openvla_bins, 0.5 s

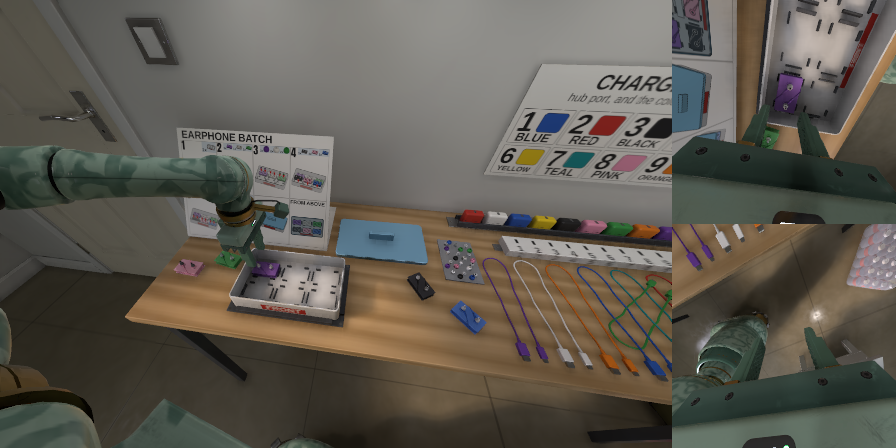R 477 271 191, 1 70 71, 94 23 -24, 56. L -191 70 532, 0 71 71, -16 70 -70, 40. Base. Camera 1259, 0 -71 -70

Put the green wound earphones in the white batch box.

128 128 128 128 128 128 130 56 117 151 127 147 148 121 128 128 128
